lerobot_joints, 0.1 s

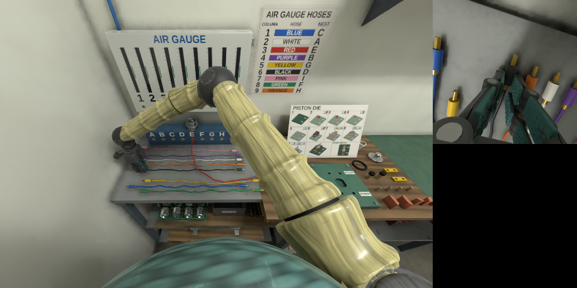R joints 104 -10 53 77 -64 -57 -5, 711 282 881, 0 0 -100, 98 -19 0, 13. Torso joints 711. Base. Camera 131 -16 1563, 70 -14 -70, -19 -98 0
{"j1.pos": 104.0, "j2.pos": -9.6, "j3.pos": 53.4, "j4.pos": 77.2, "j5.pos": -64.2, "j6.pos": -56.9, "j7.pos": -4.6, "grip.pos": 12, "t1.pos": 711.2, "forward.pos": 0.0, "left.pos": 0.0, "turn_left.pos": 0.0}

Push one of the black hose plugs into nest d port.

{"j1.pos": 105.4, "j2.pos": -9.2, "j3.pos": 53.8, "j4.pos": 78.0, "j5.pos": -63.3, "j6.pos": -57.4, "j7.pos": -4.2, "grip.pos": 0, "t1.pos": 711.5, "forward.pos": 0.1, "left.pos": 0.0, "turn_left.pos": 0.0}
